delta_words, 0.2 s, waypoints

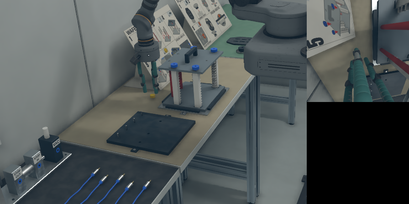R -91 806 1739, 1 100 0, 99 -1 11, 43. Base. Camera 841, -5 45 89, 99 10 0

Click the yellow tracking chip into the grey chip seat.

R down 3 ccw 1
